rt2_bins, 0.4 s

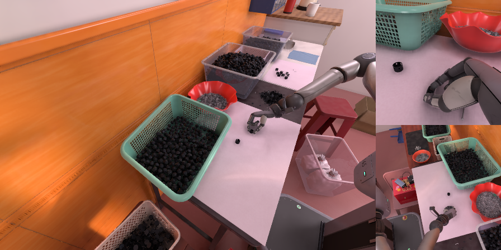R 461 -75 14, 1 71 -70, 100 -1 0, 4, tips 13 26 105, 14 49 105, 5 37 60, -8 34 53. Camera 410 498 556, 40 -58 -71, -82 -57 0

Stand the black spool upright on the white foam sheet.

0 128 128 135 104 129 128 251 128 128 128 128 128 128 128 128 128 128 128 128
